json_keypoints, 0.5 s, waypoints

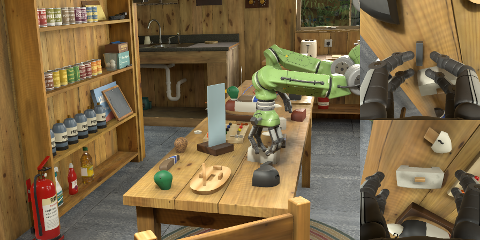R 416 -398 889, -1 0 -100, 98 21 0, 125, tips 18 -71 147, 18 70 147, -18 70 147, -18 -70 147. L 551 120 866, 0 0 -100, 74 -68 0, 26, tips 18 24 146, 18 -18 145, -18 -18 145, -18 18 145. Base. Camera 858 1731 1375, -1 -97 -23, -100 2 -4
{"right": {"points": [416.1, -398.7, 1008.7, 344.9, -413.7, 889.0, 486.1, -382.7, 888.4], "thumb": [18.4, -70.9, 147.0], "index": [18.4, 69.7, 147.0], "middle": [-18.4, 69.7, 147.0], "ring": [-18.4, -70.3, 147.0]}, "left": {"points": [550.7, 119.9, 986.0, 567.7, 104.4, 866.0, 533.7, 135.6, 866.0], "thumb": [18.4, 24.2, 145.6], "index": [18.4, -17.9, 144.7], "middle": [-18.4, -17.9, 144.7], "ring": [-18.4, 18.1, 144.7]}, "base": [0.0, 0.0, 0.000]}

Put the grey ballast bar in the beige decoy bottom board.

{"right": {"points": [419.3, -418.5, 1007.6, 347.4, -428.9, 887.7, 490.8, -408.8, 887.4], "thumb": [18.4, -70.8, 147.0], "index": [18.4, 70.1, 146.9], "middle": [-18.4, 70.1, 146.9], "ring": [-18.4, -70.0, 146.9]}, "left": {"points": [549.9, 120.0, 986.5, 569.8, 101.9, 866.5, 530.3, 138.2, 866.5], "thumb": [18.4, 24.9, 146.5], "index": [18.4, -25.0, 146.9], "middle": [-18.4, -25.0, 146.9], "ring": [-18.4, 24.8, 146.9]}}
